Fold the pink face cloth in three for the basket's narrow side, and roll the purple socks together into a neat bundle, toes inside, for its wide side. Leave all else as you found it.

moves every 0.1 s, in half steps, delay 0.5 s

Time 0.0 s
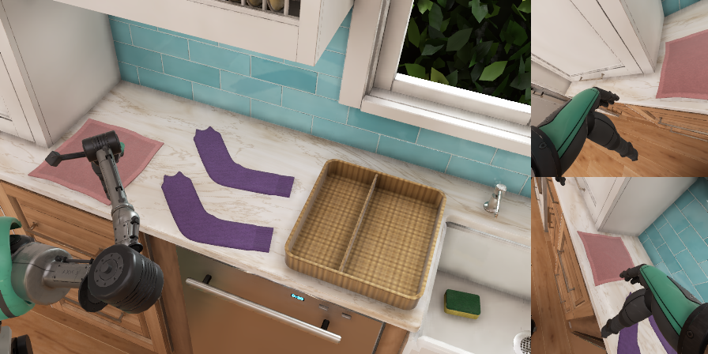C546 R410735471500600501469499595096t515488623i521606624m504606625r487607622l472604602e448689369 L321740488500600500531500405096t515512623i521394624m504394625r487393622l472396602e253710427

hold
B500498499
B498493497
B497485494
B495477491
B494471488
B493466486
B492461484
B490457482
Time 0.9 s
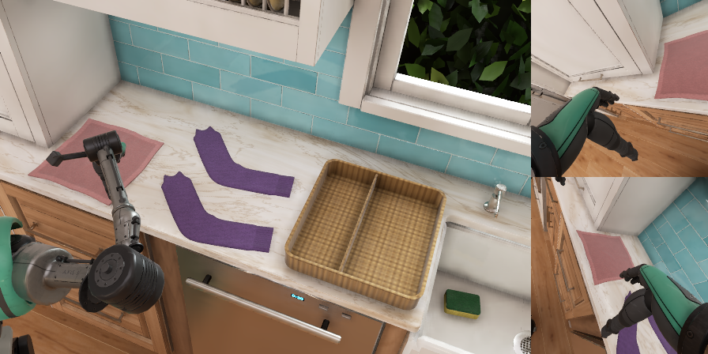C546 R412734470500600501470499595096t515488623i521606624m504606625r487607622l472604602e449689368 L323740489500600500530500405096t515512623i521394624m504394625r487393622l472396602e255710427

B490455481
R503500498 L503498498 B490453480
B490453480
B489454481
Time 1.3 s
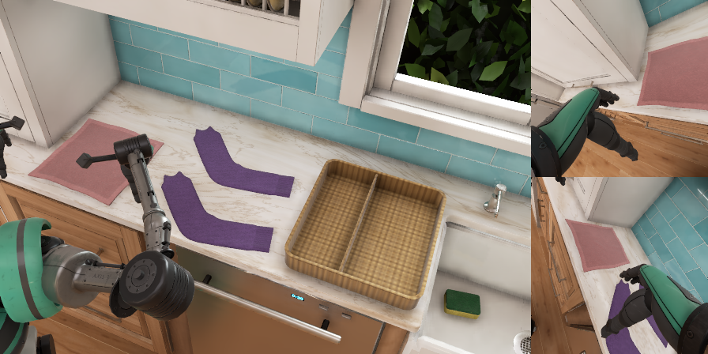C546 R430735469500600501473499596096t515488623i521606624m504606625r487607622l472604602e461689366 L342740491500600500527500404096t515512623i521394624m504394625r487393622l472396602e269710431

B490457482
B491460483
B493464485
B494469487
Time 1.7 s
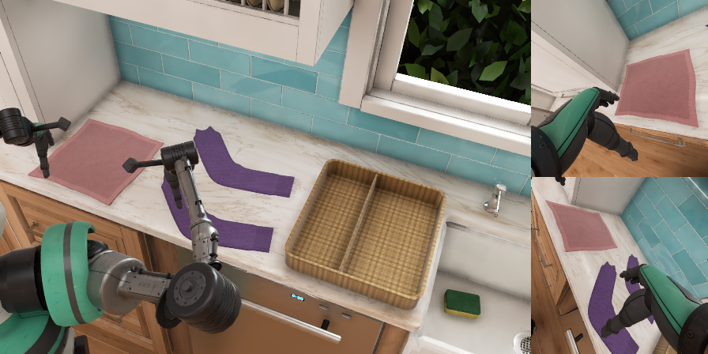C546 R456735465500600501479499598096t515488623i521606624m504606625r487607622l472604602e481689360 L370740492500600500521500402096t515512623i521394624m504394625r487393622l472396602e293710437

B495476490
B496483493
B498490496
hold
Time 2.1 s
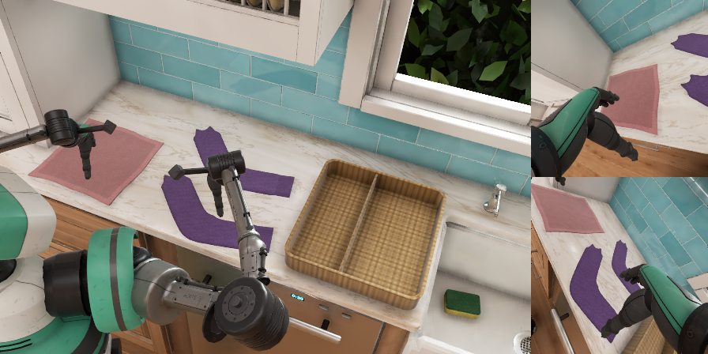C546 R481735460500600501484499599096t515488623i521606624m504606625r487607622l472604602e500689354 L395740491500600500516500401096t515512623i521394624m504394625r487393622l472396602e316710440

hold
hold
hold
hold
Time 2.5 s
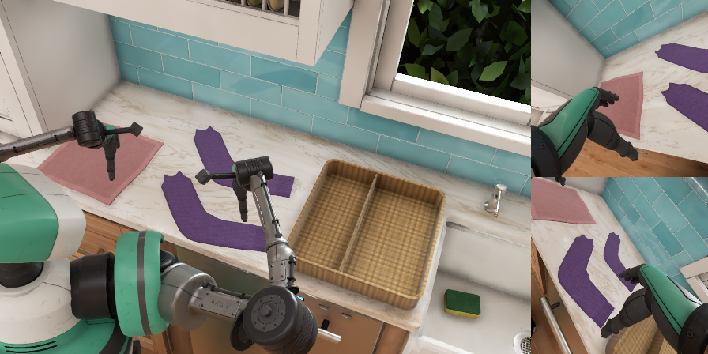C546 R493735457500600501487499599096t515488623i521606624m504606625r487607622l472604602e511689350 L409740491500600500513500401096t515512623i521394624m504394625r487393622l472396602e330710442

R494500509500498500500t500501501i500499501m500498500r500498500l500499501e513512513 L500500500500506500500t500499500i500501500m500502500r500502500l500501501
R481502519502494499500t500507501i500493501m500493500r500493500l500495503e526524527 L495502503500512500500t500493501i500507501m500507500r500507500l500505503
R465504535501488497500t500511501i500488501m500488500r500488500l500492504 L490506506500522500500t500489501i500512501m500512500r500512500l500508504
R455504549501484497500t500514501i500486501m500488500r500488500l501492504 L486506508500532500500t500485501i500514501m500512500r500512500l500508504
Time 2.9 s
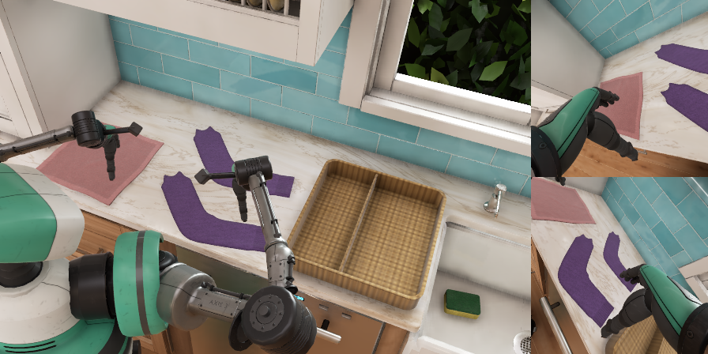C546 R492735457500600501487499599096t515488623i521606624m504606625r487607622l472604602e512689350 L408740491500600500513500401096t515512623i521394624m504394625r487393622l472396602e331710442

R445506557502482496500t500513500i500488500m500488500r500488500l501492504 L485510509500536500500t500487500i500512500m500512500r500512500l501508504
R441508561505482497500t500512500i500489500m500488500r500488500l500492503 L484510508500538500500t500488500i500511500m500512500r500512500l501507503
R439510565503482498500t500513500i500490500m500488500r500488500l500491502 L482508509499538498500t500487500i500511500m500512500r500512500l501510502
R436510567502482496500t500506500i500491500m500489500r500490500l500491501 L482510509499538498500t500494500i500506500m500511500r500511500l500512501
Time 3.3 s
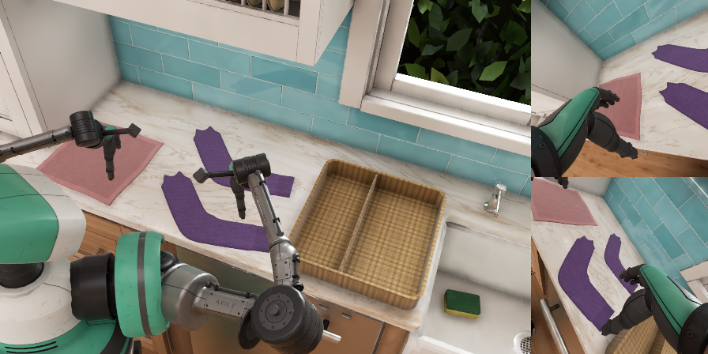C546 R490735460501600501484499599094t515492624i521601625m504602625r488602622l472601604e514691352 L408740491500600500507500400094t515508624i521399625m504398625r488398622l472399604e329710442

R434510568502482496500t500504500i500495500m500495500r500495500 L483512510500538500500t500496500i500505500m500505500r500505500
R433510571505482497500t500503500i500497500m500496500r500497500l500495500 L483512510500538500500t500497500i500504500m500504500r500503500l499503500
R435510570505482497500l500496500 L483512510500536500500t500502500i500501500m500501500l500501500e474512488
R436510567503482498500t500506499i500495499m500497499 L482514509500536500500t500492499i500505499m500503499e477510488
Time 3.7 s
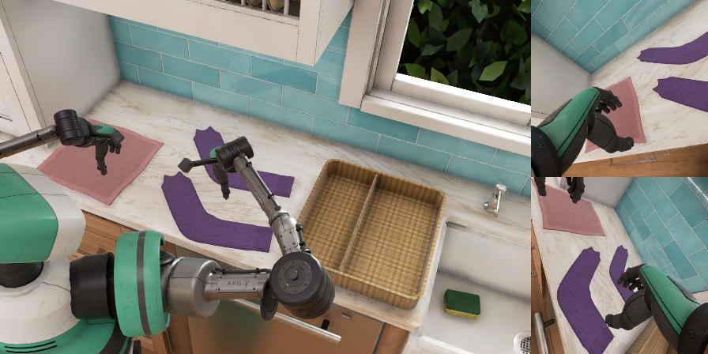C546 R478737473503600503471498596062t515508624i521585626m504586625r488586622l472590609e521693370 L405742493499600500479500402062t515491624i521415625m504414625r488414622l473409609e322713440

R434510568503482498500t500501500i500499500m500499500 L482512509500536500500t500498500i500501500m500501500
R428512570504480495500 L480514510499536498500t500491499i500505499m500503499
R426514571504480495500m500501500 L480514510501538497500t500502500i500499500m500499500
R426516571503480498500i500501500 L480516510502538499500
